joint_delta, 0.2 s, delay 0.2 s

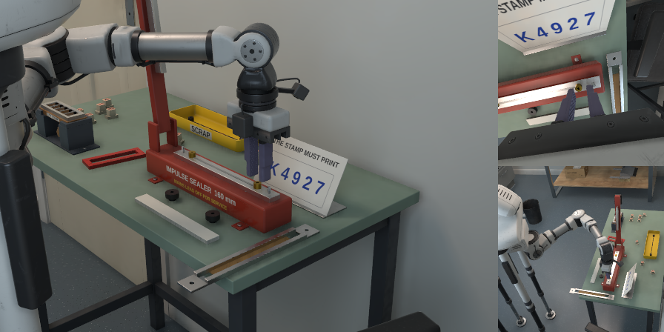R joints -28 100 84 107 78 92 -55, 668 -217 94, 0 -2 -100, -42 -91 2, 22. Torso joints 525. Base. Camera -391 -657 609, 84 36 -40, 39 -92 -1

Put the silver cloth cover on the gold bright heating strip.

R551524473552467505385526 B500500500
